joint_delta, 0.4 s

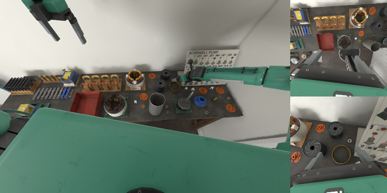R joints 90 39 -123 95 54 -25 -132, 684 -166 145, 50 35 -79, 58 -82 0, 110. L joints -15 121 30 114 122 -88 35, 460 385 523, 0 0 -100, 0 -100 0, 110. Torso joints 750. Base. Camera 121 12 744, 49 9 -86, 18 -98 0

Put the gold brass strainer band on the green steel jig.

R424483521447429524531500 L501500501499501499500500 B500500500
